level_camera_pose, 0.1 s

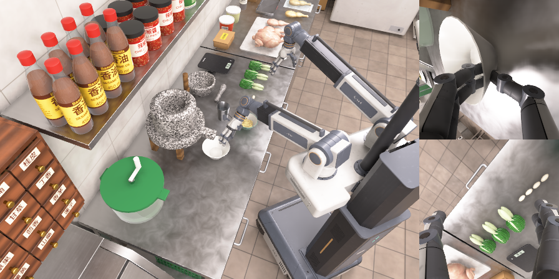R 421 1118 1389, 0 100 0, -92 0 -40, 126, tips 0 -75 146, 12 74 147, -12 74 147. L 85 1304 1003, -49 71 -51, 49 71 51, 0, tips 0 7 142, 12 -9 146, -12 -8 145. Camera 1349, 1 79 62, 100 -1 0
R605779597500600500408500460126t500500500i500500500m500500500 L521826501451571449549571551000t500500500i500500500m500500500

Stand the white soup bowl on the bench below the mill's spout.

R605780597 L521826501451571449550570551000t500502500i500498500m500498500
